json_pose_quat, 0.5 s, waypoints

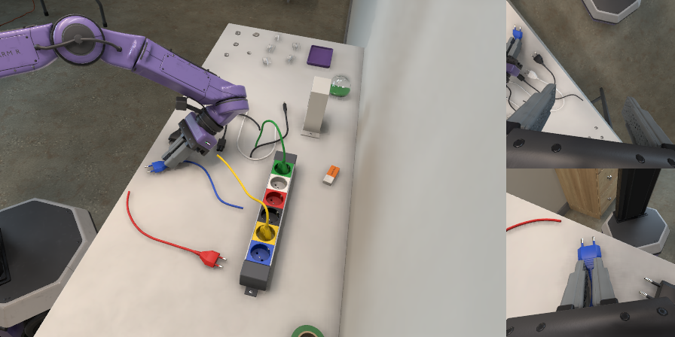R 474 -374 18, -76 7 -65, 9 100 0, 11. L 482 -83 344, 0 0 -100, 0 100 0, 94. Camera 272 -1014 709, 39 55 -74, 85 -52 6
{"right": {"position": [0.474, -0.374, 0.018], "rotation": [0.421, -0.042, -0.906, -0.019], "gripper": 0.011}, "left": {"position": [0.482, -0.083, 0.344], "rotation": [0.000, 0.000, 1.000, 0.000], "gripper": 0.094}}

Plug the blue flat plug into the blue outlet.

{"right": {"position": [0.471, -0.374, 0.018], "rotation": [0.430, -0.039, -0.902, -0.018], "gripper": 0.005}}
